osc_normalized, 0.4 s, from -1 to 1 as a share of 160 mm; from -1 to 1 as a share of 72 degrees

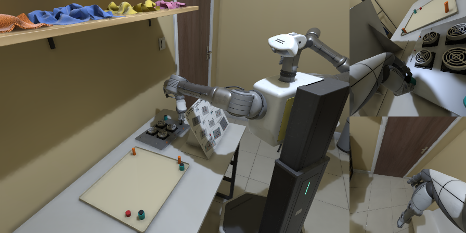R 427 -524 362, 0 0 -100, 100 0 0, 104, tips 9 -10 133, 25 112 135, 7 113 135, -11 113 131. L 624 250 41, 0 -1 -100, 96 -27 0, 19, tips 16 -33 134, 26 -69 135, 6 -68 135, -11 -46 60. Base. Camera -539 856 819, 78 -38 -49, -46 -89 -5

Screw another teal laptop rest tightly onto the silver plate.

[-0.002, 0.000, 0.001, 0.000, 0.000, 0.000, -1.00, 0.000, 0.000, 0.000, 0.000, 0.000, 0.000, 0.000, 0.000, 0.000, 0.000, 0.000, 0.000, 0.001, 0.003, 0.003, -0.004, -0.003, -0.653, 0.92, 0.000, 0.000, 0.000, 0.000, 0.000, 0.000, 0.000, 0.000, 0.000, 0.000, 0.000, 0.000, 0.000, 0.000, 0.000]
